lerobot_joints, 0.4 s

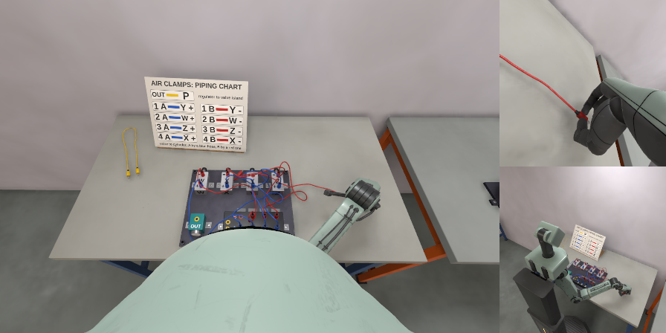R joints 46 9 104 -3 -73 -19, 462 -408 31, -13 -22 -97, 85 -53 1, 0, tips 22 41 128, 24 68 130, 8 52 78, -13 50 69. Torso joints 703. Base. Head 0 56. Camera 101 0 811, 56 0 -83, 0 -100 0
{"j1.pos": 46.0, "j2.pos": 8.7, "j3.pos": 103.9, "j4.pos": -3.0, "j5.pos": -73.0, "j6.pos": -19.3, "grip.pos": 0, "thumb_x.pos": 22.4, "thumb_y.pos": 40.7, "thumb_z.pos": 128.1, "index_x.pos": 24.5, "index_y.pos": 68.2, "index_z.pos": 130.3, "middle_x.pos": 8.1, "middle_y.pos": 51.8, "middle_z.pos": 77.7, "ring_x.pos": -13.5, "ring_y.pos": 50.3, "ring_z.pos": 69.3, "t1.pos": 703.1, "forward.pos": 0.0, "left.pos": 0.0, "turn_left.pos": 0.0, "pan.pos": 0.1, "tilt.pos": 56.0}

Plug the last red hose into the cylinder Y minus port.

{"j1.pos": 46.0, "j2.pos": 8.9, "j3.pos": 104.0, "j4.pos": -3.0, "j5.pos": -73.4, "j6.pos": -19.3, "grip.pos": 0, "thumb_x.pos": 23.1, "thumb_y.pos": 43.9, "thumb_z.pos": 126.7, "index_x.pos": 25.2, "index_y.pos": 63.7, "index_z.pos": 128.2, "middle_x.pos": 8.0, "middle_y.pos": 54.6, "middle_z.pos": 76.0, "ring_x.pos": -13.5, "ring_y.pos": 51.7, "ring_z.pos": 67.1, "t1.pos": 703.1, "forward.pos": 0.2, "left.pos": 0.0, "turn_left.pos": 0.0, "pan.pos": 0.1, "tilt.pos": 56.0}
